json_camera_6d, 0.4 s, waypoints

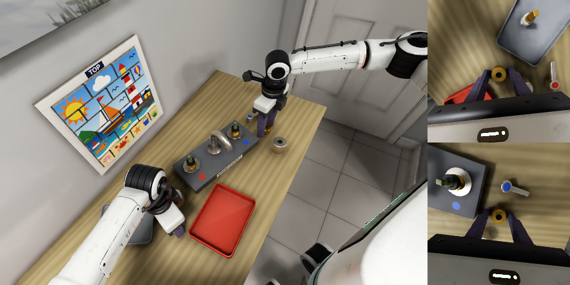R 184 -52 820, 6 59 80, 64 -64 42, 53. L -112 226 641, 6 59 81, -65 -59 48, 53. Base. Camera 660, -6 -59 -81
{"right": {"position": [0.184, -0.052, 0.820], "rotation": [-0.768, -0.488, 0.416, 0.638, -0.643, 0.423], "gripper": 0.053}, "left": {"position": [-0.112, 0.226, 0.641], "rotation": [-0.760, 0.549, -0.347, -0.647, -0.592, 0.480], "gripper": 0.053}, "base": [0.000, 0.000, 0.000]}

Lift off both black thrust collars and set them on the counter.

{"right": {"position": [0.182, -0.065, 0.802], "rotation": [-0.768, -0.489, 0.414, 0.638, -0.644, 0.423], "gripper": 0.053}, "left": {"position": [-0.114, 0.207, 0.615], "rotation": [-0.759, 0.550, -0.347, -0.648, -0.592, 0.480], "gripper": 0.053}, "base": [0.000, 0.000, 0.000]}
